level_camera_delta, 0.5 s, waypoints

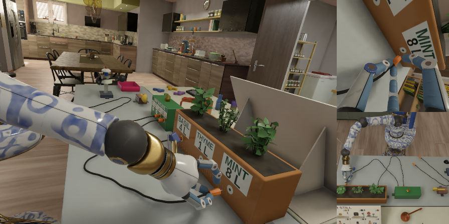R 127 319 379, 72 61 33, 63 -38 -67, 20, tips 0 -8 148, 28 16 146, -11 9 147. Base. Camera 376, 4 33 94, 99 -11 0

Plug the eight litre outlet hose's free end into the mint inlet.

R511500507498497503485t500505498i500500500m506492496 B500500500
